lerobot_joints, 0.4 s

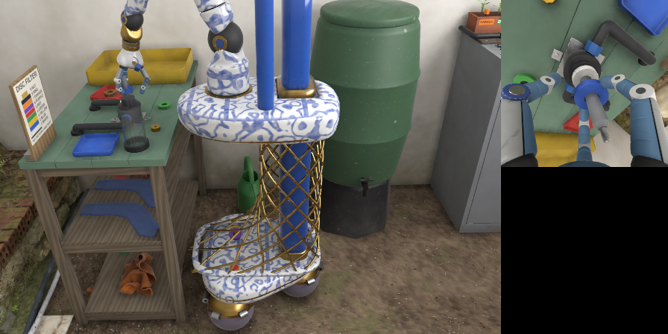R joints 17 20 -5 131 19 19 -37, 431 -125 927, 22 0 -98, 98 -2 22, 63, tips 0 -47 147, 31 17 146, -32 18 146. Torso joints 569. Base. Camera -33 1415 1528, 2 -85 -53, -100 0 -3
{"j1.pos": 16.7, "j2.pos": 19.7, "j3.pos": -5.2, "j4.pos": 130.6, "j5.pos": 18.8, "j6.pos": 19.0, "j7.pos": -37.3, "grip.pos": 45, "thumb_x.pos": 0.0, "thumb_y.pos": -46.8, "thumb_z.pos": 146.6, "index_x.pos": 31.3, "index_y.pos": 16.6, "index_z.pos": 146.1, "middle_x.pos": -32.3, "middle_y.pos": 17.8, "middle_z.pos": 146.3, "t1.pos": 569.4, "forward.pos": 0.0, "left.pos": 0.0, "turn_left.pos": 0.0}

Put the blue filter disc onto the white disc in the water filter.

{"j1.pos": 52.0, "j2.pos": 26.8, "j3.pos": 30.2, "j4.pos": 139.8, "j5.pos": 32.5, "j6.pos": -6.2, "j7.pos": -58.8, "grip.pos": 35, "thumb_x.pos": 0.0, "thumb_y.pos": -46.7, "thumb_z.pos": 146.6, "index_x.pos": 21.5, "index_y.pos": 15.4, "index_z.pos": 143.9, "middle_x.pos": -23.5, "middle_y.pos": 15.9, "middle_z.pos": 143.8, "t1.pos": 569.4, "forward.pos": 0.0, "left.pos": 0.0, "turn_left.pos": 0.0}
